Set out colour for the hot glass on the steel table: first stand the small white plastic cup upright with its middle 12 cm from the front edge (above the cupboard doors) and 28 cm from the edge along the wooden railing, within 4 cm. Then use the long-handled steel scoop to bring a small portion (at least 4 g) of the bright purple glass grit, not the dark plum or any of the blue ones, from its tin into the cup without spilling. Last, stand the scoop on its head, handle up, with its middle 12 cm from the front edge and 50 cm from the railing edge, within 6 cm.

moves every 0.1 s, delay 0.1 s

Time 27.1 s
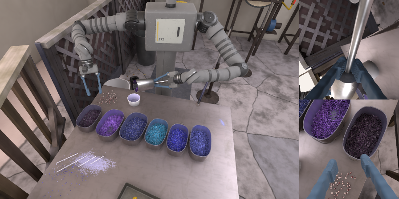C544 R418685449513591462405500469050e382629552 L509689481420548535517575436013e641662483

L499500500503500494500
L498500499505500489500
L496499498507500485500
L495497498510500483500
L495495498511500483500
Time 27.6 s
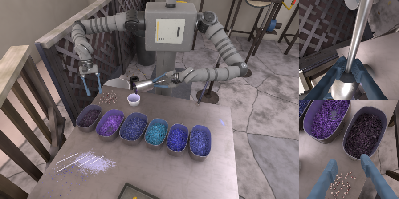C544 R418685449513591462405500469050e382629552 L508690481427556539527577442013e637659478

L494492497513499484500
L493489497514499486500
L491487496514498488500
L491487496513498489500
L491487496512498490500
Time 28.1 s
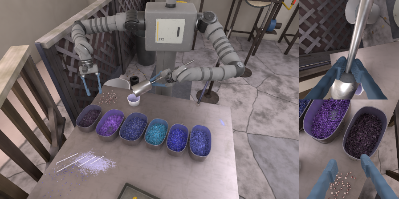C544 R418685449513591462405500469050e382629552 L505686479439562550546579458012e626652468

L491487496512497491500
L490487496512497492500
L490487495512496492500
L490487495512496492500
L490487495512496492500
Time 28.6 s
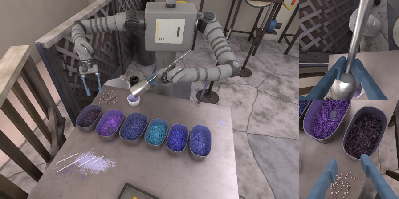C544 R418685449513591462405500469050e382629552 L500680477446559560559577477012e615647463

L489487495513495492500
L488487494514493492500
L487487494515492492500
L487487493516491492500
L486487493516490493500
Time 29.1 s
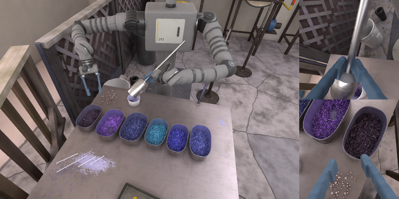C544 R418685449513591462405500469050e382629552 L495674475447552567570572500012e608646461

L487488494515490493500
L490491496512492495500
L493493497508495496500
L496496498504497498500
hold
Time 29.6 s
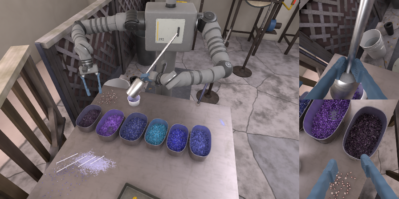C544 R418685449513591462405500469050e382629552 L491671473443545569574564519012e605647461

hold
hold
hold
L501500500501500500500
L500499499501499499500
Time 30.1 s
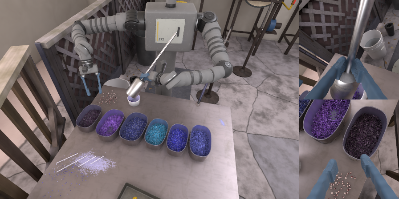C544 R418685449513591461405500469050e382629552 L491670473443545569574564520012e604647461

L500497498503498499500
L499494497505495498500
L498490496508492496500
L497487495512489495500
L496485493514487494500
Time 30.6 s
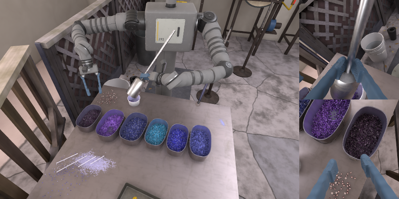C544 R418685449513591461405500469050e382629552 L490668471440542568575560529012e605648461

L497485492515486494500
L499485492515485494500
L502488491514484493500
L508492490513483493500
L514497489511483492500
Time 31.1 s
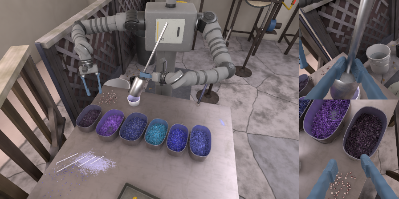C544 R418685449513591461405500469050e382629552 L490662468429535561570543557012e610650463

L520503489510482492500
L522505488510482492500
L524507488510482492500
L524507488510482491500
L524507488509482491500
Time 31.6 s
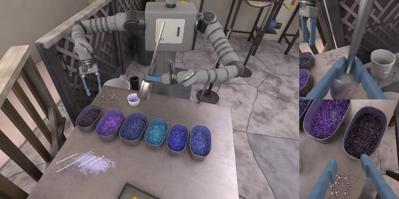C544 R418685449513591461405500469050e382629552 L498664463419536546555524580012e625652468

L524507488509483491500
L525507488509483491500
L526508488509483491500
L527510488508484492500
L529514489506487494500
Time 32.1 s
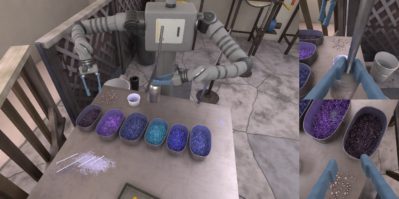C544 R418685449513591461405500469050e382629552 L510668457414543527531504595012e642648475

L533519490504491496500
L535525491503495497500
L533528493
L526528494
L516525497
